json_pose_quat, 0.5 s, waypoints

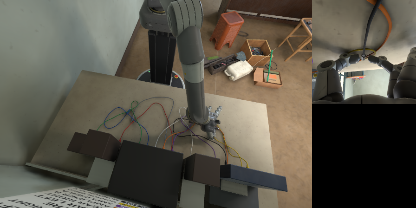R 554 447 11, -11 57 -81, -99 -2 12, 22, tips 0 -24 158, 30 125 157, 0 21 160, -30 125 157. Base. Camera 876 158 863, -42 -10 -90, -22 98 0
{"arm": {"position": [0.554, 0.447, 0.011], "rotation": [0.167, -0.666, 0.680, 0.256], "gripper": 0.022, "thumb": [0.000, -0.024, 0.158], "index": [0.030, 0.125, 0.157], "middle": [0.000, 0.021, 0.160], "ring": [-0.030, 0.125, 0.157]}, "base": [0.000, 0.000, 0.000]}

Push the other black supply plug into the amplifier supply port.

{"arm": {"position": [0.554, 0.445, 0.006], "rotation": [0.169, -0.664, 0.683, 0.254], "gripper": 0.012, "thumb": [0.000, -0.019, 0.158], "middle": [0.000, 0.016, 0.160]}}
